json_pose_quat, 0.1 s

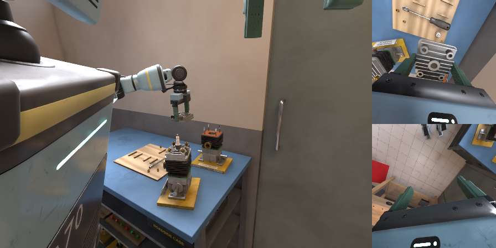R 358 -74 534, 0 0 -100, 0 100 0, 110. L 330 618 259, 3 4 -100, 64 77 5, 84. Base. Camera 236 -255 489, 12 95 -30, 99 -14 -4
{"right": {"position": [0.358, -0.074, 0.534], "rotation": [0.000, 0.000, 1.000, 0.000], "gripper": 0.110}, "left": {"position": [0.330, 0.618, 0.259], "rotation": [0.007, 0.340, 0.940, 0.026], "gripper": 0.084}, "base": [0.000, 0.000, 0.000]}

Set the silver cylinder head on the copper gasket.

{"right": {"position": [0.358, -0.075, 0.533]}, "left": {"position": [0.387, 0.600, 0.270], "rotation": [0.002, 0.332, 0.943, 0.016], "gripper": 0.075}}
